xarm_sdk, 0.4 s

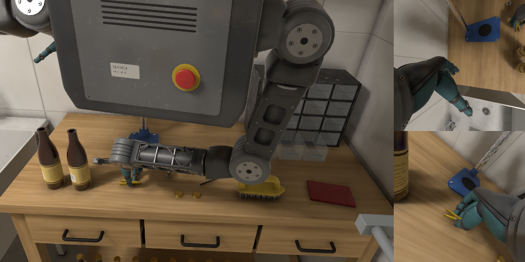R 199 168 915, 0 0 -100, 99 14 0, 10, tips 15 32 124, 24 58 125, 6 57 125, -10 40 65. L 379 494 1226, -31 49 -82, -63 54 56, 96, tips 15 12 123, 21 -106 124, 4 -106 125, -13 -107 122. Base. Camera -546 -141 1620, 84 10 -53, 16 -99 6
right.set_servo_cartesian([199.4, 168.2, 914.8, -179.9, 0.1, 98.1])
right.set_gripper_position(93)
right.move_thumb(14.7, 31.9, 124.4)
right.move_index(24.0, 57.6, 125.5)
right.move_middle(6.1, 57.2, 125.2)
right.move_ring(-10.2, 40.3, 64.6)
left.set_servo_cartesian([378.8, 493.9, 1226.4, 145.5, 8.1, -136.0])
left.set_gripper_position(850)
left.move_thumb(15.0, 12.0, 123.1)
left.move_index(21.1, -105.7, 124.2)
left.move_middle(4.0, -106.2, 125.3)
left.move_ring(-12.6, -106.9, 121.5)
base.move(0.0, 0.0, 0.0)

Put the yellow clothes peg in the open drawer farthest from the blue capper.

right.set_servo_cartesian([200.1, 166.9, 931.6, -179.9, 0.2, 98.1])
right.set_gripper_position(0)
right.move_thumb(16.7, 46.4, 120.2)
right.move_index(23.0, 50.9, 123.4)
right.move_middle(6.2, 51.4, 122.1)
right.move_ring(-10.2, 40.3, 60.2)
left.set_servo_cartesian([379.1, 493.7, 1226.5, 145.5, 8.1, -136.0])
base.move(0.0, -0.1, 0.0)
